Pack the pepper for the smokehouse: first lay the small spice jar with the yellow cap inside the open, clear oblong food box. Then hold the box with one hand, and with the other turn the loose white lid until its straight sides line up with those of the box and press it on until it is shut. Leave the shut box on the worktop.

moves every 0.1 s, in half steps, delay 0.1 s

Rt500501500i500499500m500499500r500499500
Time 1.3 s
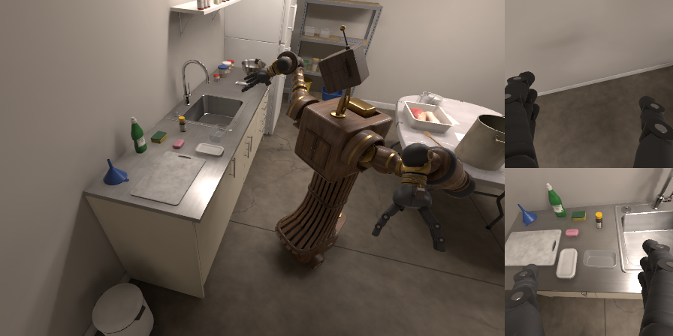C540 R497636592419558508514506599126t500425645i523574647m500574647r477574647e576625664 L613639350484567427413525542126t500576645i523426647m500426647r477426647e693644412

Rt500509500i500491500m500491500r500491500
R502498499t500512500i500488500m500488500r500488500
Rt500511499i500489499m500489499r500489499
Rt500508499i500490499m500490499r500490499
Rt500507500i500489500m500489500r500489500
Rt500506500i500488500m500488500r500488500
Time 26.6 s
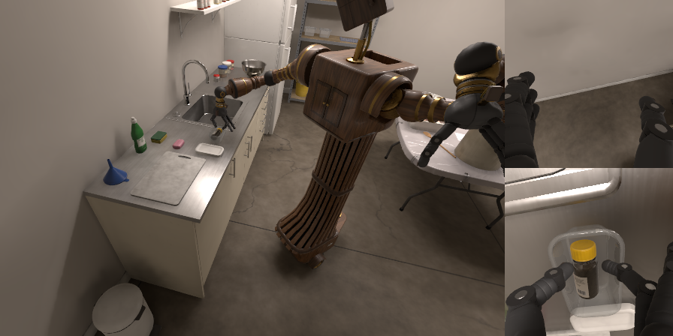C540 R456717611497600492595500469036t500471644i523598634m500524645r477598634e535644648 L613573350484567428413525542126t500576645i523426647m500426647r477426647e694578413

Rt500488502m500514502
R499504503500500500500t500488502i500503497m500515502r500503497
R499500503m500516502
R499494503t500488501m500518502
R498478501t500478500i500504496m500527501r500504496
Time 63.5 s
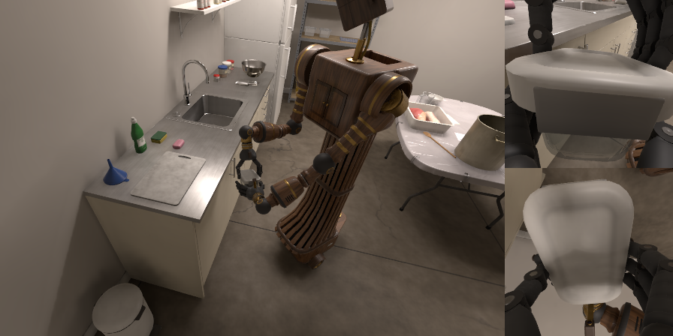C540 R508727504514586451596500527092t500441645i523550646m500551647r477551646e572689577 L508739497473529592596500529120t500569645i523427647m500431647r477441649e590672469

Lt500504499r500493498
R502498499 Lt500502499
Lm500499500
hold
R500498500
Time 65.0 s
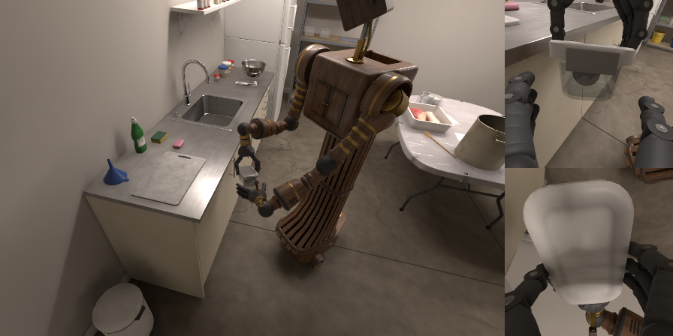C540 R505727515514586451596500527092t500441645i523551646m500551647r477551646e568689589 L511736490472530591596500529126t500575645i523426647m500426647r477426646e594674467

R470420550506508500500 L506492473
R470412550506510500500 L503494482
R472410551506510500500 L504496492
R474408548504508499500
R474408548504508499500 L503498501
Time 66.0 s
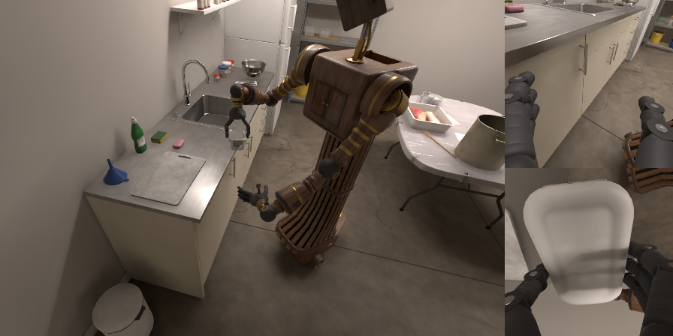C540 R487687544506591460600497508092t500441645i523550646m500551647r477551646e537666627 L513734483472529592596500529126t500575645i523426647m500426647r477426646e596674463

R452532585508516499500
R449536582510516499500 L500500500
R448536580511516501500
R450536579511516501500 L499500496
R451534583511516501500
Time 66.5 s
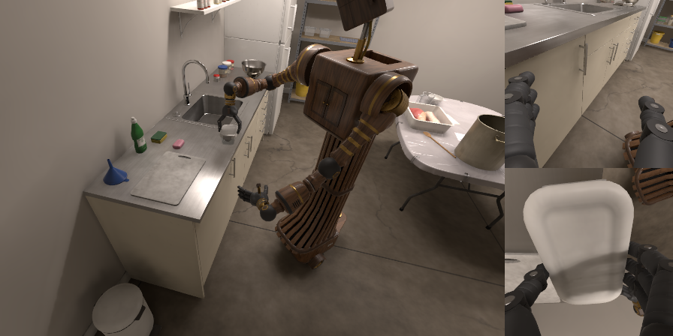C540 R474695567501595467600496492092t500441645i523551646m500551647r477551646e535648645 L513734484472529591596500529126t500575645i523426647m500426647r477426646e596674464

R452534587511516501500 L503498501
R452534587511516501500
R452534585511518501500
R456536577510516499500
R464534564508512499500
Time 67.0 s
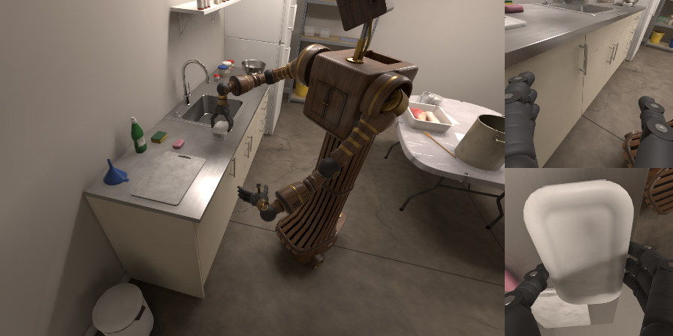C540 R460706591497597477597498476092t500441645i523551646m500551647r477551646e535642649 L513734483472530591596500529126t500575645i523426647m500426647r477426646e596674463

R477532541504508501500
R492528521503504501500 L503498501
R501520508503502501500
R501512502
R500508500
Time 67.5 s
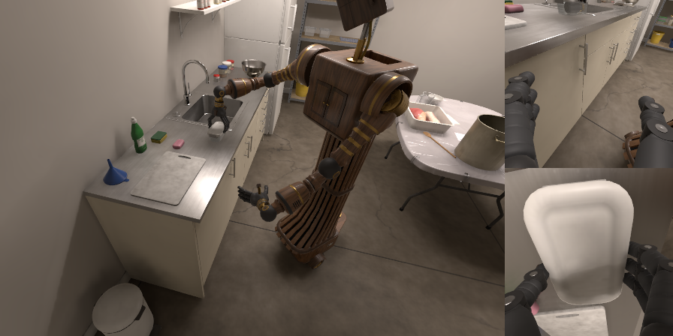C540 R454715601496598481595498469092t500441645i523551646m500551647r477551646e535647646 L513734483472530591596500529126t500575645i523426647m500426647r477426646e595674463

R498504501 L500500500
R500500500
hold
hold
R501498497
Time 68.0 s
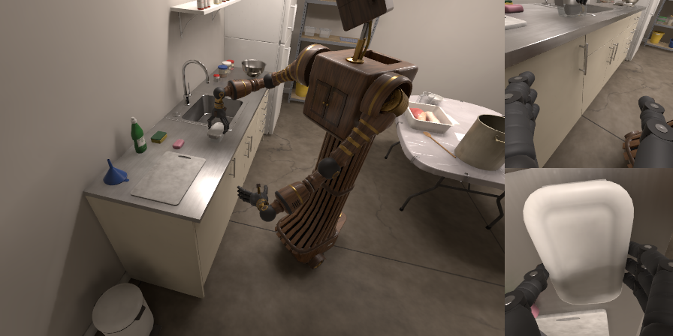C540 R454716601496598481595498469092t500441645i523551646m500551647r477551646e535648645 L513734483472529591596500529126t500575645i523426647m500426647r477426646e595674463

hold
hold
hold
Rt500522501i500488500m500489500r500489500
Rt500509501i500495500m500495500r500495500
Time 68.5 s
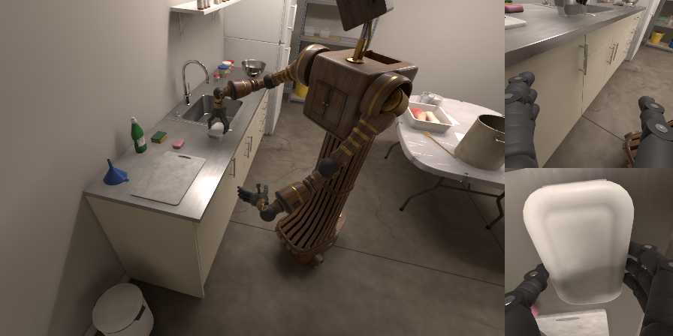C540 R454717601496598481595498469092t500441645i523551646m500551647r477551646e535648645 L513734483472529591596500529126t500575645i523426647m500426647r477426646e596674464

Rt500499500i500501500m500501500r500501500
Rt500498500i500502500m500502500r500502500
Rt500498500i500503500m500503500r500503500
Rt500497500i500504500m500504500r500504500
R499500496t500495500i500508500m500508500r500508500
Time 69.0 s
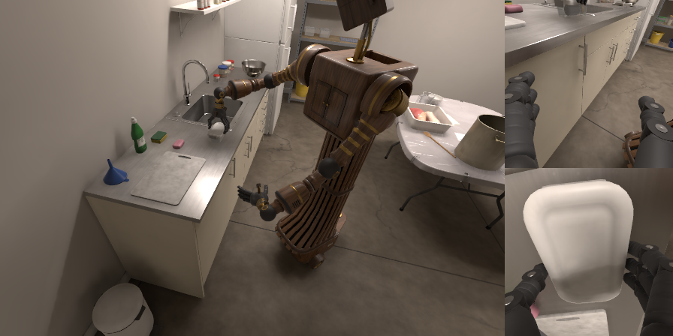C540 R454716602496598481595498469097t500438645i523553646m500553647r477554646e535648645 L513734484473529592596500529126t500575645i523426647m500426647r477426646e596674464

Rt500497500r500506500
Rt500500501
Rt500502500
R503498501i500501500m500501500r500501500
R503494501t500492500i500510500m500509500r500510500
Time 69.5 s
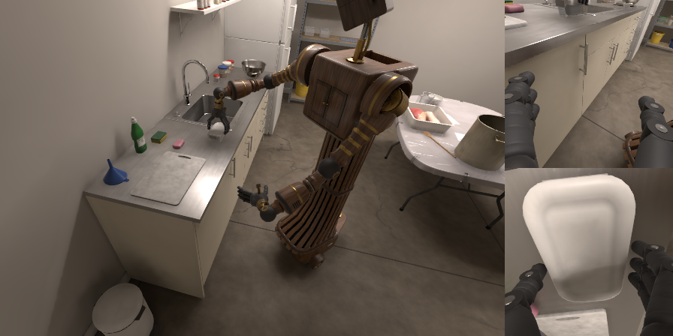C540 R454716601496598481595498469107t500437645i523560647m500561647r477560647e535648645 L513734483472529591596500529126t500575645i523426647m500426647r477426646e596674463

R501486502t500493500i500509500m500509500r500509500
R501470502t500493500i500508500m500507500r500508500
R501456502t500496500i500503500m500503500r500503500
R502442499
R502432499
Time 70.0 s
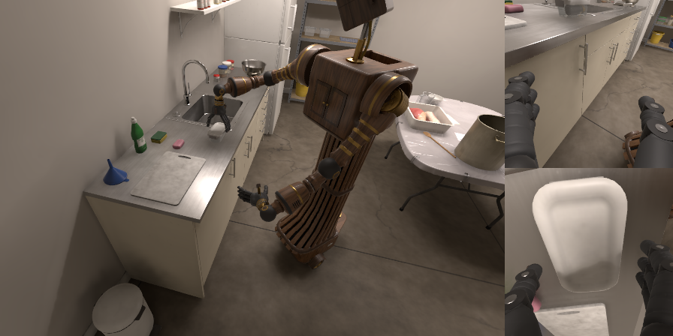C540 R454709601495598481595499469125t500428645i523571647m500571647r477571646e533640649 L513734483472529591596500529126t500575645i523426647m500426647r477426646e596674463

R502440499
R503456501
R501476502
hold
hold
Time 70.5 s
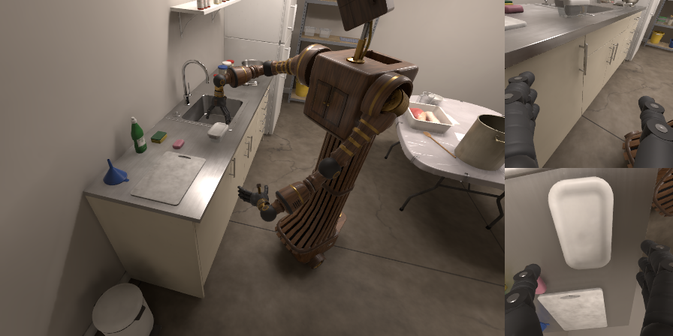C540 R454697601495598481595499469126t500427645i523571647m500571647r477571646e531630653 L513734483472529591596500529126t500575645i523426647m500426647r477426646e596674463

R501500502
hold
hold
hold
R499500498
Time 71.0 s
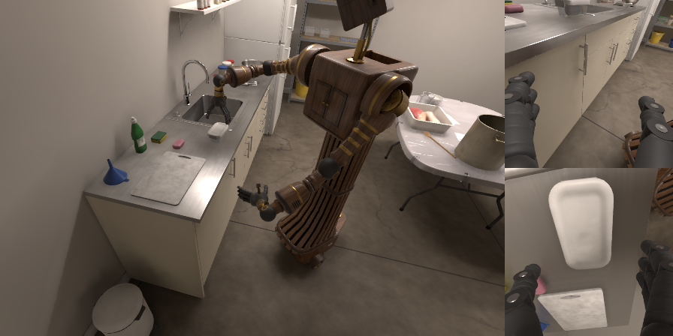C540 R454697601496598481595498469126t500427645i523571647m500571647r477571646e531630653 L513734483472529592596500529126t500575645i523426647m500426647r477426646e595674463

hold
hold
R503498501
R503498501 L503498501
R502498499
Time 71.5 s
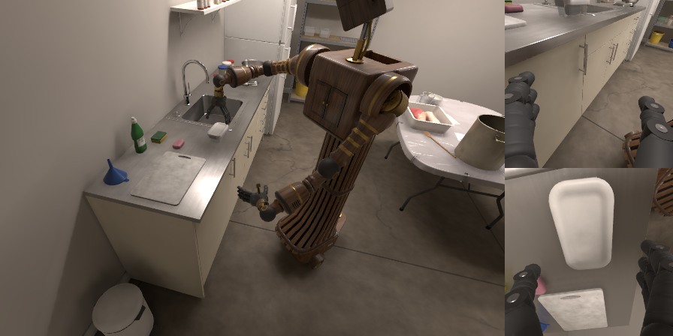C540 R454697602496598481595498469126t500427645i523571647m500571647r477571646e532630653 L513734484473529592596500529126t500575645i523426647m500426647r477426646e596674464

R499500496
L499500496
hold
hold
R503498501
